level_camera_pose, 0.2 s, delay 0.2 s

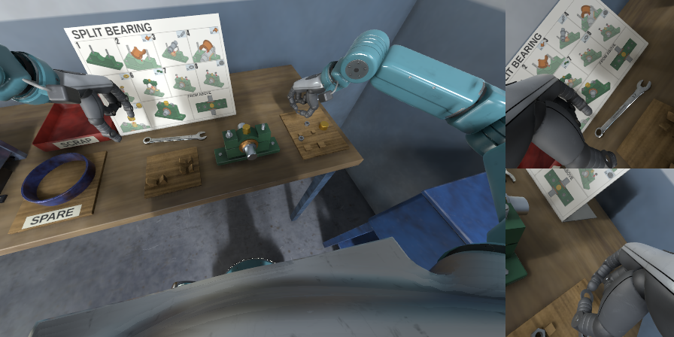R 146 360 436, 1 100 0, -58 0 82, 6, tips 18 31 107, 18 61 108, 6 45 63. L -293 268 288, 0 100 0, -1 0 -100, 40, tips 16 -9 124, 15 -84 126, 6 -43 74. Base. Camera 449, 0 85 53, 100 0 0
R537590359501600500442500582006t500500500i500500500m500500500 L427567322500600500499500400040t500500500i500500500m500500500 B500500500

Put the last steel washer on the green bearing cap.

R518582347501600499452501588000t499503498i501495498
